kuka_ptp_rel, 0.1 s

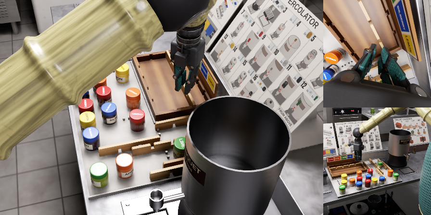R joints 120 10 37 86 -49 -53 22, 826 -22 102, 1 0 -100, 42 -91 1, 16. Torso joints 599. Camera 232 -666 842, 45 56 -69, 80 -60 2

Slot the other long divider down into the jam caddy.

PTP_REL {A1 0.69, A2 0.77, A3 -0.76, A4 1.40, A5 0.08, A6 0.45, A7 3.81}
